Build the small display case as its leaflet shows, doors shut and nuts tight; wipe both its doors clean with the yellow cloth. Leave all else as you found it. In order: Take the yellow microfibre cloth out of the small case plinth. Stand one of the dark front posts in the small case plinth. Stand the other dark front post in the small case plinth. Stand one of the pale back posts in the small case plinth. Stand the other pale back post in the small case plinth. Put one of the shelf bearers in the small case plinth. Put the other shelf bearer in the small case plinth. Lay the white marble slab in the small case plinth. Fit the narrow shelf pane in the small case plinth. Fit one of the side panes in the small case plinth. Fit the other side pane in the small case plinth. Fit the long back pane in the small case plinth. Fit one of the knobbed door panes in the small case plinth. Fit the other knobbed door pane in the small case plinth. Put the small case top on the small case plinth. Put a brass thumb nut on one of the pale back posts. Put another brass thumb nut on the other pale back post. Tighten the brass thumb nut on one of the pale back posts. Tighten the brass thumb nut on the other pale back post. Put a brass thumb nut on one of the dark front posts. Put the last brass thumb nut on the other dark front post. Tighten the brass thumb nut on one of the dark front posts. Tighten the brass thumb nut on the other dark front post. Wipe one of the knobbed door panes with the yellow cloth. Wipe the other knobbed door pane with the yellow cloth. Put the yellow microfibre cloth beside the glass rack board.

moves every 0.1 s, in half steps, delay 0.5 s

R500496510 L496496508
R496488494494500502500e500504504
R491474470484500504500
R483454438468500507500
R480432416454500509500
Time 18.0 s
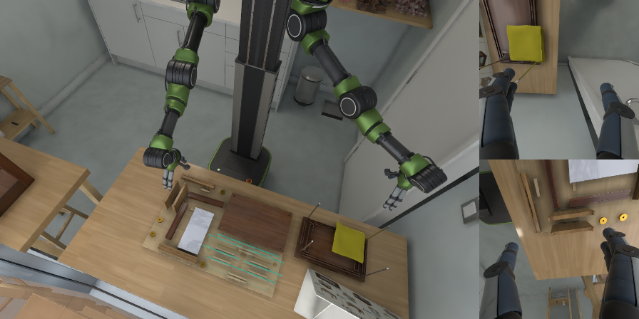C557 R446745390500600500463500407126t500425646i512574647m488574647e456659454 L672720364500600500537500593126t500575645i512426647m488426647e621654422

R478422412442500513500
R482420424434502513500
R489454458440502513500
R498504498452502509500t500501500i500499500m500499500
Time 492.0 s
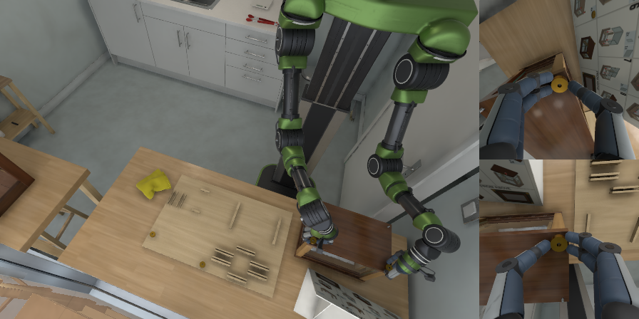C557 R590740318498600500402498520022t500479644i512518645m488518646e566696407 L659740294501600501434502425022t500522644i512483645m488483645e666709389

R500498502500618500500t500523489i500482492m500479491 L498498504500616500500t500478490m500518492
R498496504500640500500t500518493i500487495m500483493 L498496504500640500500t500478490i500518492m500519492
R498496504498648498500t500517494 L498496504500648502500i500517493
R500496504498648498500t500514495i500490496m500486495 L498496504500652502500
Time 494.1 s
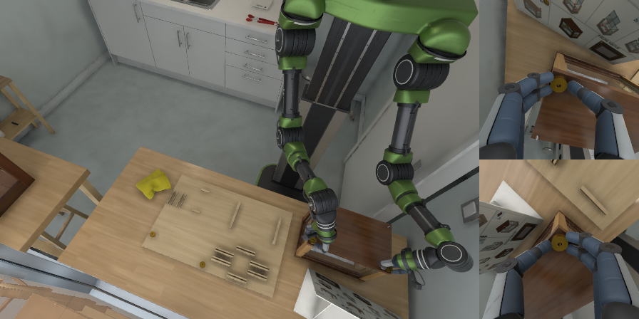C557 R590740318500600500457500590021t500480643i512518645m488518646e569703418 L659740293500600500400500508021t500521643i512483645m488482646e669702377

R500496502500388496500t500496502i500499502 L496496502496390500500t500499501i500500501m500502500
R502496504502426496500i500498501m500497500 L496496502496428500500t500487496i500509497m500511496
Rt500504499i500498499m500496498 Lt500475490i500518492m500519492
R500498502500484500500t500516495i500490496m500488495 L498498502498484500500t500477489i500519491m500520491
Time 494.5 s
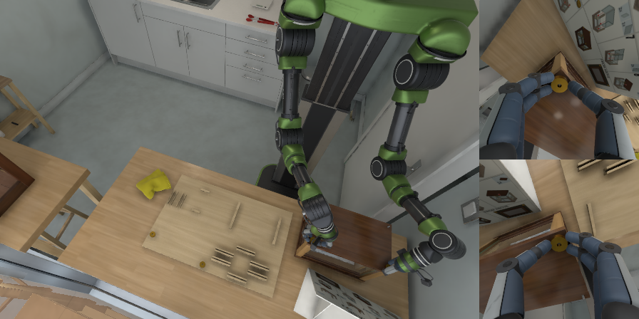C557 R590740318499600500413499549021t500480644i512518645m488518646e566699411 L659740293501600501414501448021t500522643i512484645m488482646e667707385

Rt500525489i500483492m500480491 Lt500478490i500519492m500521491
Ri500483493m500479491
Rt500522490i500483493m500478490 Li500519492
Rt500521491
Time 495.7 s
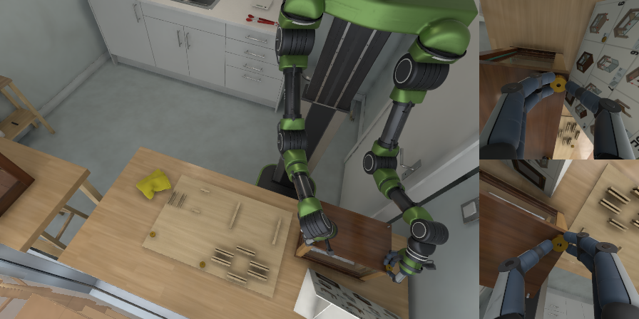C557 R590740318500600501402500479017t500482644i512515645m488517647e566690400 L659740293500600500469500405015t500518643i512486645m488485645e664711393

R502498510498560498500t500517493i500493497 L500496504498558502500
R500496506500498500500t500515494i500497499m500479491 L500496506500498500500
hold
Rm500476490
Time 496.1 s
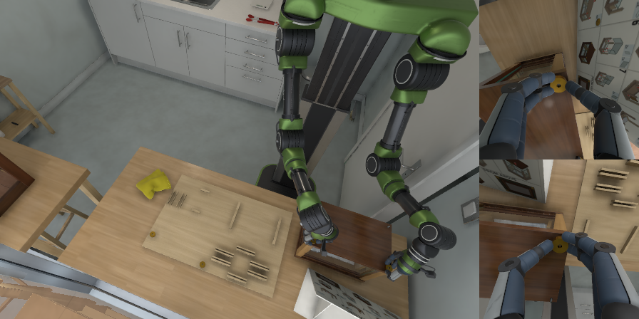C557 R590740317499600500402499519015t500483644i512512645m488518648e566696407 L659740293501600501433501425015t500518643i512486645m488486645e666709389

Ri500496498m500475489
hold
hold
Rt500513495i500498499m500477490 L500496504498506500500
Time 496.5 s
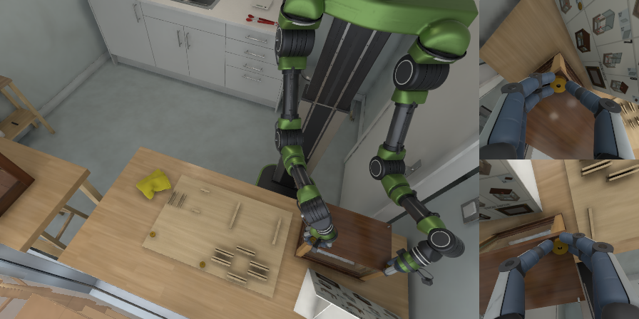C557 R590740317499600500414499550015t500483644i512509644m488520648e566699411 L659740293501600500412500452015t500518643i512486645m488486645e668707386

Rt500512495i500499499 L500496504498514502500
L500496504498538502500
Rt500512496 L500496504500564502500
L500496504500586500500
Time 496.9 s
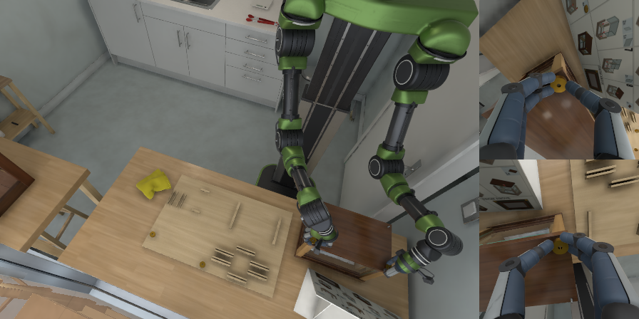C557 R590740316499600500409499542014t500483644i512510645m488519648e566698410 L659740293501600501418501443015t500518643i512486645m488486645e667708387

L500496504500598500500
L500496504500582502500
L500496504500556502500
R500498504500500500500 L500496504500478500500
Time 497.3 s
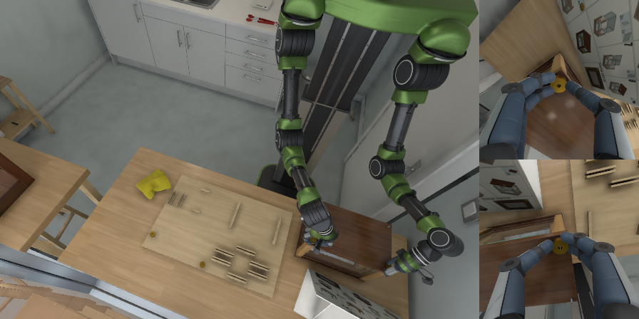C557 R590740316499600500409499542015t500483644i512511645m488519648e566698410 L659740293500600500412500453015t500518643i512486645m488486645e668707386

Li500520491m500517492
hold
hold
hold
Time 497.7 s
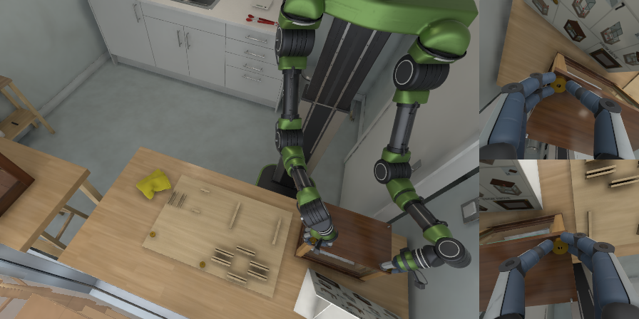C557 R590740317499600500409499542015t500483644i512511645m488519648e566698410 L659740294500600500400500498015t500518643i512486645m488487645e669703379

R500496504500494500500t500507498i500499500m500487495 L500498504498492500500t500487495i500511496m500511496
R500496504498486500500t500501500i500499500m500499500 L498498504498484500500t500499500i500501500m500501500
R498496504498480500500t500499500i500501500m500501500 L498498504500478500500t500501500i500499500m500499500
R498498506500478498500t500497500i500503500m500503500 L498498504500478500500t500502500i500497500m500498500
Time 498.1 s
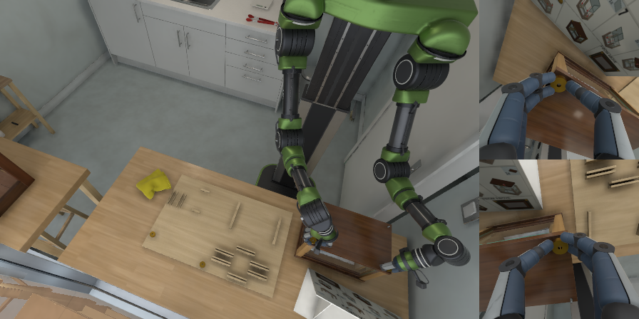C557 R590740316499600500409499541015t500483644i512511645m488519648e566698409 L659740293501600500401501486015t500518643i512486645m488487645e669704380

R498498506500484498500t500496500i500504500m500504500 L498498504500484500500t500503500i500497500m500497500
Rt500494500i500509500m500506499
R500498504500496500500t500493501i500510501m500504499 Li500498500
Rt500496501m500502499 Li500495500m500495500
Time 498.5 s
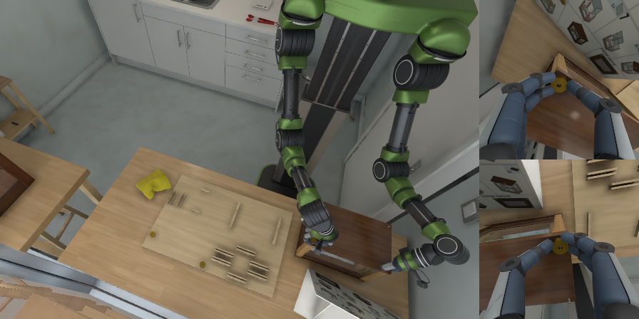C557 R590740316498600500407499537016t500482644i512511645m488519648e566697409 L659740293501600500402501480017t500520644i512486646m488485646e669705381

R500498502t500500501m500500499 Lt500500501m500495500
Ri500502501 L500498502t500501501i500496500m500495500
Rt500501500m500499500 Li500497501
L500498502500496500500t500502501i500499501m500499501
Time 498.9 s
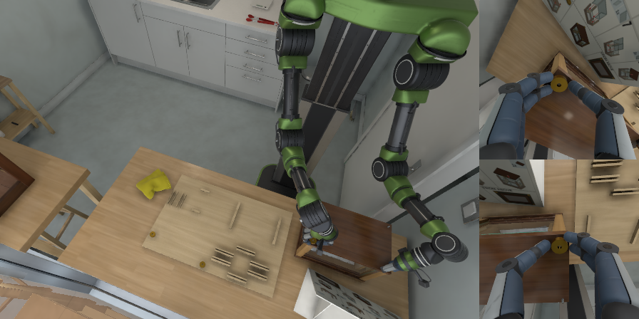C557 R590740317499600500404499529027t500477644i512517645m488524648e566697408 L659740294501600500404501472023t500523644i512482646m488483646e668705382

L500498502500472500500t500498500i500502500m500503500
L498498504498446500500t500498501i500503500m500502501
L498498504498426500500t500496500i500505500m500505500
L498496504498422500500t500496500i500505500m500505500
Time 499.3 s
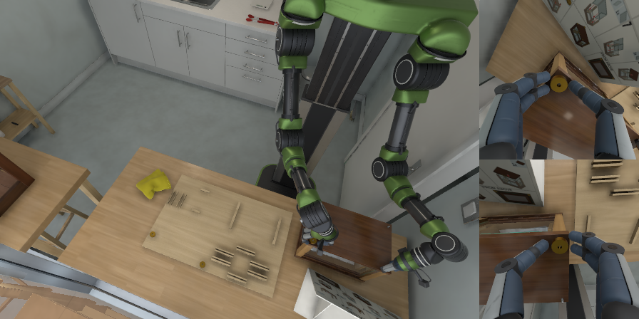C557 R590740317499600500404499529032t500475645i512523646m488525647e566696408 L659740294501600500404501472029t500523645i512478646m488478646e668705383

L498498504498442500500t500496500i500505500m500505500
L498498502498466500500t500495499i500503499m500503499
Lt500485494i500510496m500510496
Lt500483492i500512495m500512495
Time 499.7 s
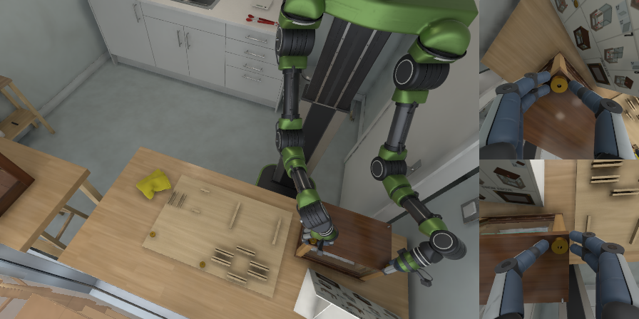C557 R590740317499600500404499529032t500475645i512524647m488524647e566696408 L659740293501600500410501456026t500522645i512479646m488479647e668706384

Lt500483493i500513495m500513495
Lt500485494m500511496
Lt500482493i500515495m500514495
Lt500480491i500517493m500516494
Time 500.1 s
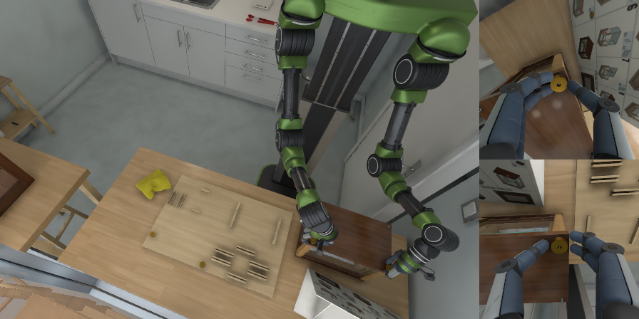C557 R590740317499600500404499529032t500475645i512524647m488524647e566696408 L659740293501600500428500431019t500519645i512483646m488484646e667709389

L500496504500508500500t500479490
L500496504500524500500t500481492i500515494m500514495
L500496504500538500500t500480491i500516494m500515494
L500496504500546500500
L500496504500550500500m500514494
L500496504500550500500
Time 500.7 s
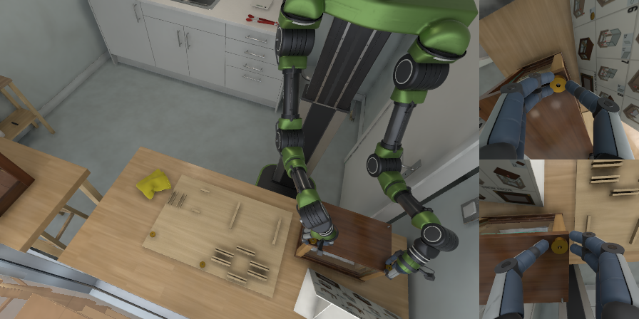C557 R590740317499600500404499529032t500475645i512524647m488524647e566696408 L659740293501600499429500430015t500517644i512484646m488485646e666709389

L502496504500546500500
L502496502500536500500t500481492m500512495
L502496500500526500500t500482492m500510496
L502496500500522500500
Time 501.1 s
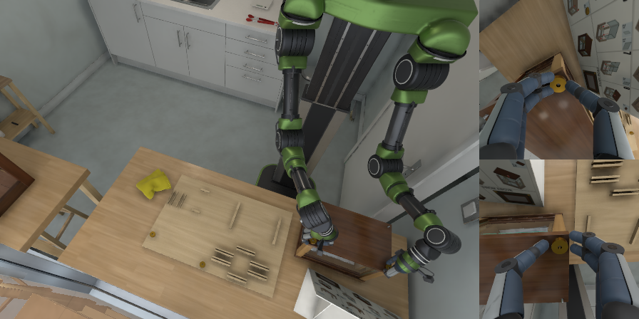C557 R590740317499600500404499529032t500475645i512524647m488524647e566696408 L659740293501600500418500442015t500518644i512484646m488486646e667708387

L502496500500518500500t500482493
L502496500500518500500m500509497
L502496500500518500500
L502496500500518500500
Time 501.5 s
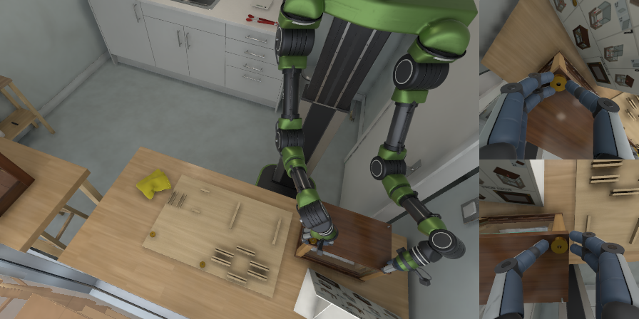C557 R590740317499600500404499529032t500475645i512524647m488524647e566696408 L659740294501600500407501464014t500517644i512484646m488488645e668706384

L502496500500518500500
L502496498500518500500t500483493i500515494m500507497
L500498502500496500500t500484494
hold
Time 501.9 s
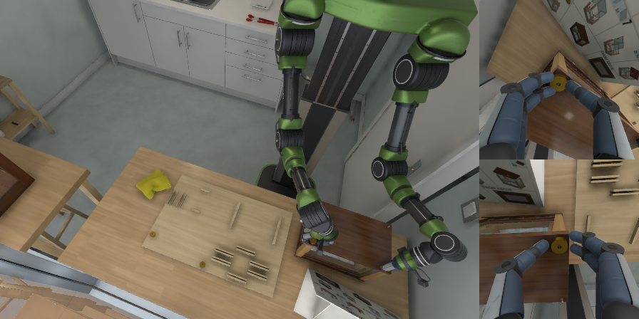C557 R590740317499600500404499529032t500475645i512524647m488524647e566696407 L659740294501600500403501474014t500518644i512484646m488488645e668705383

hold
hold
hold
L500498502500492500500t500491497i500509497m500504499
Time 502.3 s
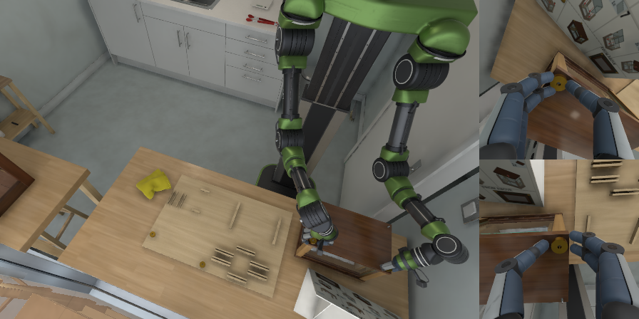C557 R590740317499600500404499529032t500475645i512524647m488524647e566696407 L659740294501600500401501483014t500518644i512484646m488488645e669704381

L500498502500486500500t500499500i500501500m500501500
L500498502498480500500t500501500i500499500m500499500
L500498502498478500500t500502500i500497500m500497500
Lt500503500i500496500m500496500
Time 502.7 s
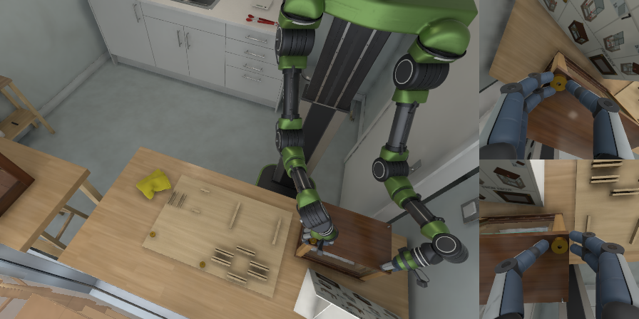C557 R590740317499600500404499529032t500475645i512524647m488524647e566696407 L659740294501600500402501479015t500518644i512484646m488488645e668705382

L498498502500490500500t500506500i500493500m500490500
Lt500507500m500489500
Lm500492500
Lt500504501m500496501
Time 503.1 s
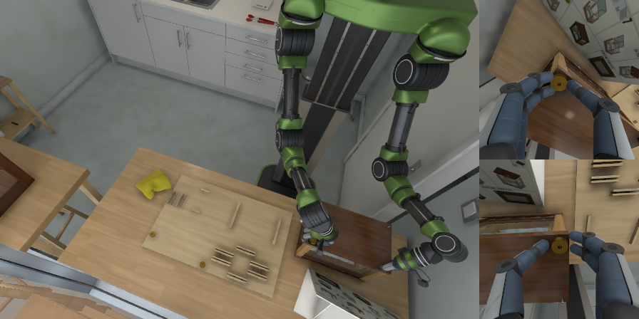C557 R590740317499600500404499529032t500475645i512524647m488524647e566696407 L659740294500600500404501473017t500519645i512483647m488487646e668705383

hold
R498490504 L500492504t500502501
R498478504 L500482504
R498460504 L500466502t500501500
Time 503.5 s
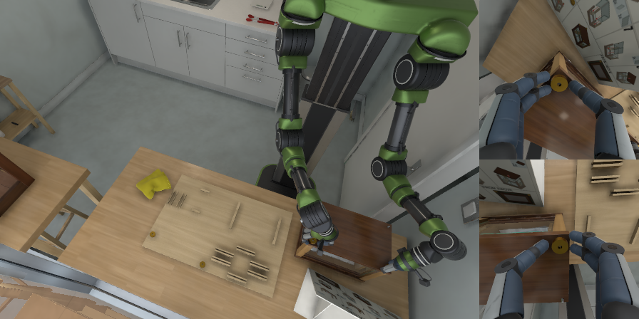C557 R590740317499600500404499529032t500475645i512524647m488524647e566696407 L659740294500600500406500466030t500525645i512477647m488479646e668706384

R498442504 L498452502t500498500
R484442502498496502500 L506442502500500498500t500497500
R460454499494492508500 L520440500502496496500
R428476496488482514500 L546448497504492492500t500499500i500499500m500499500
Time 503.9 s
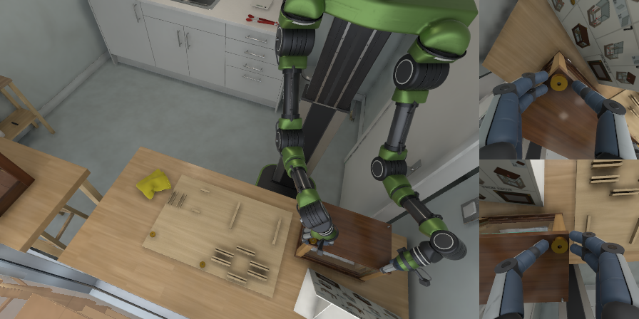C557 R590739317499600500404499529032t500475645i512524647m488524647e566696407 L659740294500600500406500466037t500529646i512475647m488475647e668706384

R402496492482474520500 L576462488508488490500
R382508488475462525500 L592476482508486488500t500501500
R370514485471452531500 L592488480508486488500
R364516485469444533500 L572494486506490492500
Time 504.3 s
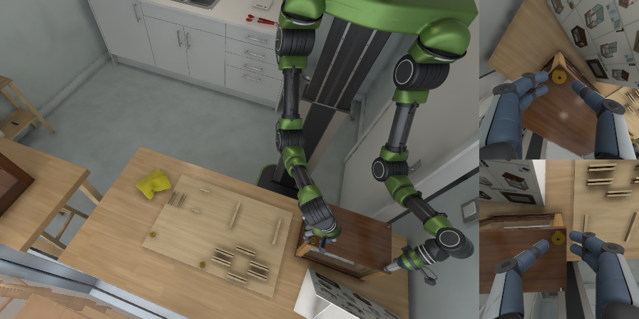C557 R589731317498600499404499528032t500475645i512524647m488524647e566695407 L659733294501600500406501466035t500527646i512475647m488475647e668705382

R364516487467440533500 L542496493
R366516489467438533500
R372514493469436533500 L504496502500498498500
R374512495471434533500
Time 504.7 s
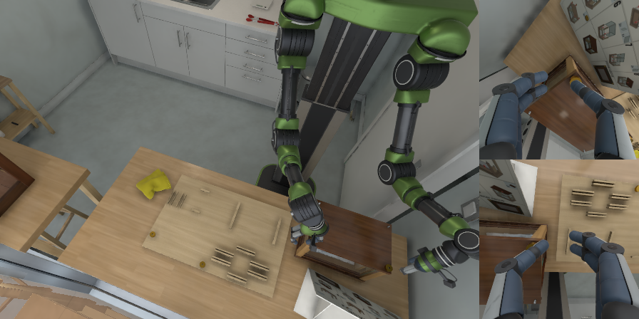C557 R573730314489599487401490513032t500475645i512524647m488524647e562696407 L671727292506600504409507460036t500527646i512474647m488474647e672702377

R380510499471434533500
R384508504473434533500
R388504510475434535500
R390500514477432536500 L498498504
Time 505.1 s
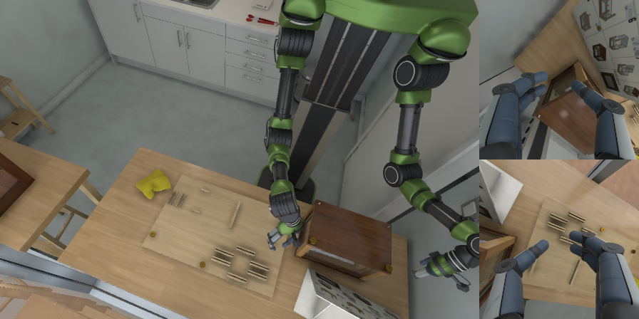C557 R551733311479591464405472484032t500475645i512524647m488524647e555699411 L679727290508599507410510457036t500527646i512474647m488474647e675699374

R392498520479432536500
R393496526481432536500
R395492532483432538500
R397490536485432538500
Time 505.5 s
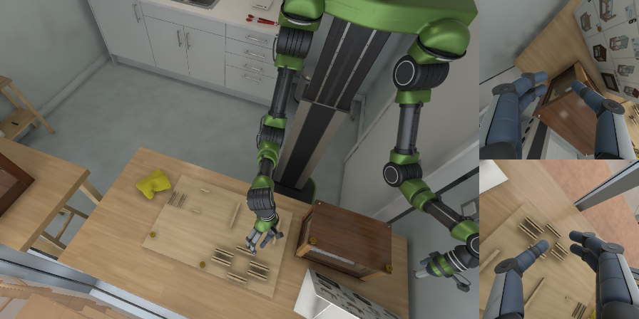C557 R532735309481580443423452458032t500475645i512524647m488524647e549702416 L679727290508599507411511456036t500527646i512474647m488474647e675699374

R401488540487432540500
R403486546489434540500
R405484550491434542500
R405482554495434542500
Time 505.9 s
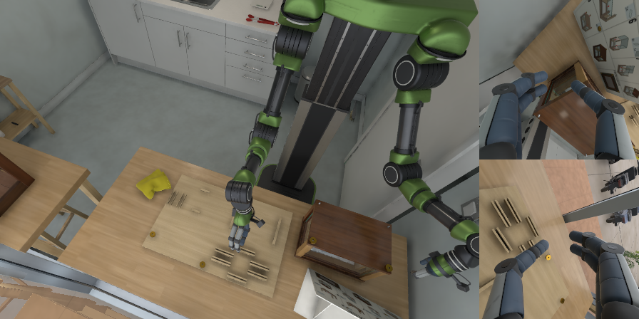C557 R515734311491569428454434441032t500475645i512524647m488524647e543703420 L679727290508599507411510456036t500527646i512474647m488474647e675699374

R407480558499434542500
R407478560501434544500
R409478564503434544500
R409478566507434544500
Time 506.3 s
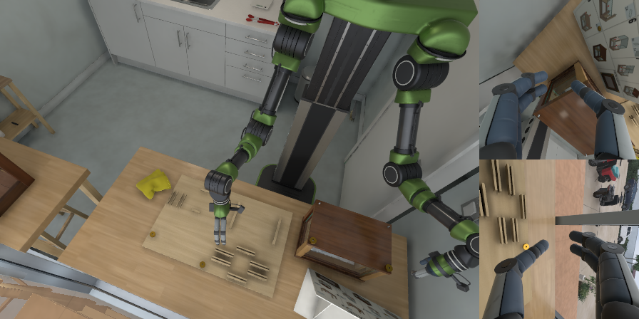C557 R499733317506563423493423437032t500475645i512524647m488524647e536703423 L679727290508599507411511456036t500527646i512474647m488474647e675699374

R411478568509436544500
R411476570513436544500
R410476574515438544500
R408474576519438544500
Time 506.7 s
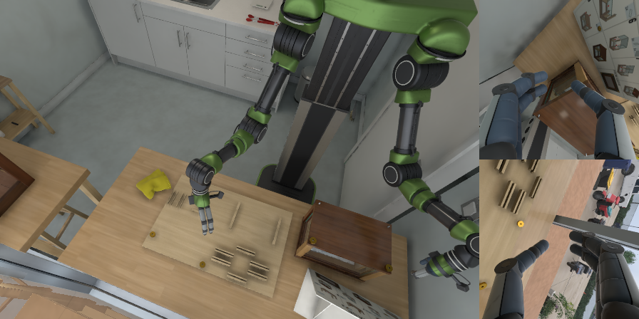C557 R484729326519565426534425443032t500475645i512524647m488524647e529702425 L678727290508599507411511456036t500527646i512474647m488474647e675699374

R408476578521438544500
R408476578525438545500
R408474580527440545500
R408474582531442543500
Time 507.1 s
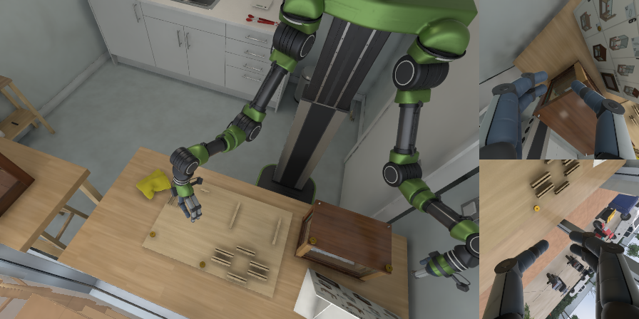C557 R469726336527574438569440459032t500475645i512524647m488524647e522699426 L678727290508599507411511456036t500527646i512474647m488474647e675699374

R408472582533442543500
R408472582537444541500
R408470580537446539500
R416474574535452535500
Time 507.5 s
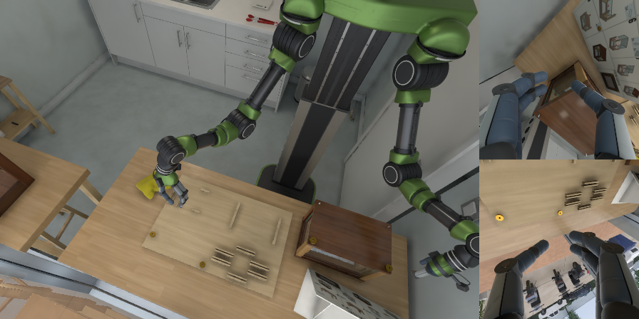C557 R454723348526586457591463482032t500475645i512524647m488524647e516696426 L678727290508599507411511456036t500527646i512474647m488474647e675699374

R431476563531460529500
R451482545524472520500
R473488527514484512500
hold
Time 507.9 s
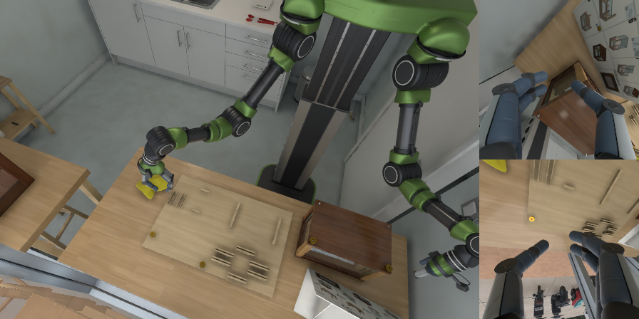C557 R438719362515597480599487509032t500475645i512524647m488524647e511693426 L678727290508599507411511456036t500527646i512474647m488474647e675699374

hold
hold
hold
hold
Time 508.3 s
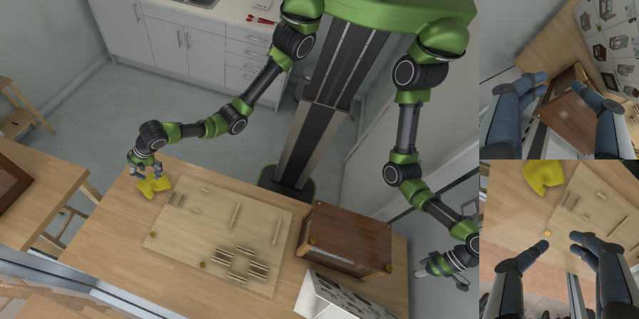C557 R427716371502600498596499529032t500475645i512524647m488524647e507690427 L678726290509599507411511456036t500527646i512474647m488474647e675699374

hold
R504498500 L504500502
hold
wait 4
B500498495
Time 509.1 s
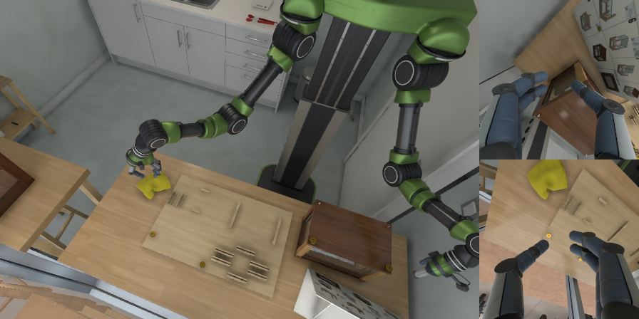C557 R426715372500600500595500530032t500475645i512524647m488524647e507690427 L678727290509599507411511456036t500527646i512474647m488474647e675699374

B501494486
B502489476
R496502504500500500500 B503485467
B504480457
B505476449
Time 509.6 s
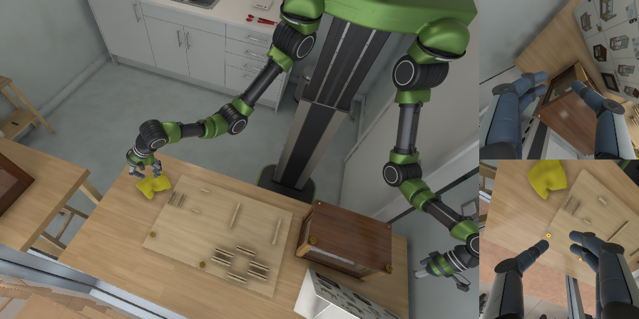C557 R426715372500600500595500530032t500475645i512524647m488524647e507690427 L679727290508599507411511456036t500527646i512474647m488474647e675699374

B505473441
B505471434
B505468428
R502498506 B505466424
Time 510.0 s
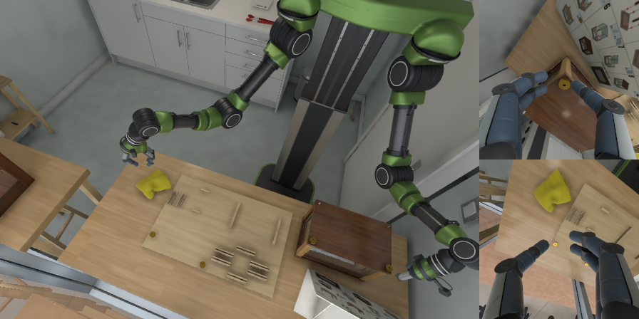C557 R415715388500600500597500523032t500475645i512524647m488524647e500690435 L660727287509599506407510464036t500527646i512474647m488474647e665699372

B505464421
B505463419
B505463418
B505463418
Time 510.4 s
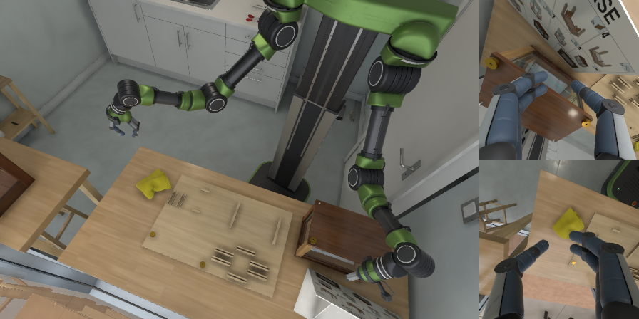C557 R391715429500600500600500505032t500475645i512524647m488524647e486690458 L614727285510599504402511481036t500527646i512474647m488474647e637699367

B506464419
B506465422
B505467426
B504469432
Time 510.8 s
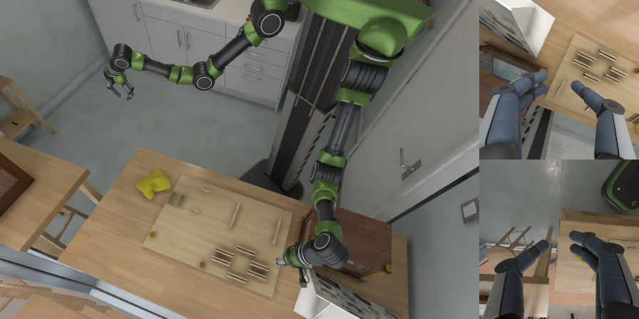C557 R374715487500600500598500481032t500475645i512524647m488524647e472690493 L557727295511599502401511504036t500527646i512474647m488474647e598699370

B504473439
B504476446
B504479454
B504483462
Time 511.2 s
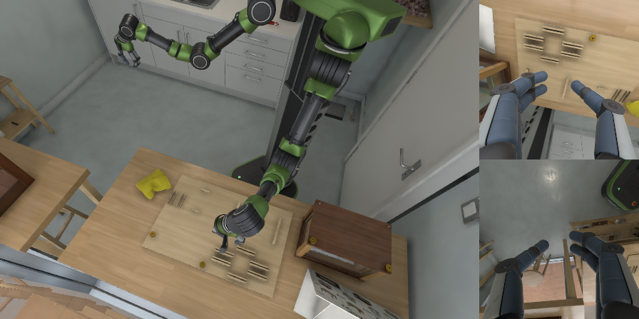C557 R370715548500600500591500459032t500475645i512524647m488524647e467690531 L503727319511599499404511528036t500527646i512474647m488474647e560699381

B503488472
B502492482
hold
hold
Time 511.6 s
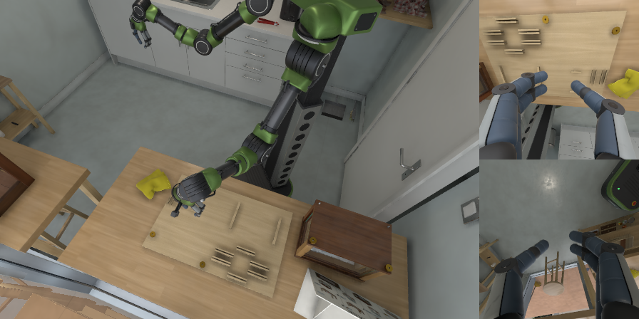C557 R377715594500600500582500443032t500475645i512524647m488524647e470690560 L467726344511599497411511544036t500527646i512474647m488474647e534699396

hold
hold
hold
hold
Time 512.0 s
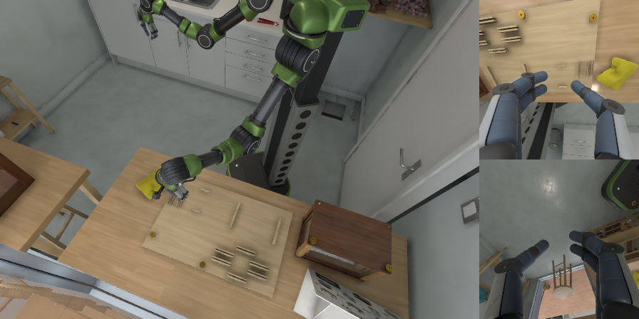C557 R381716612500600500578500437032t500475645i512524647m488524647e472690574 L453727356511599496414511550036t500527646i512474647m488474647e522699405

hold
hold
hold
hold
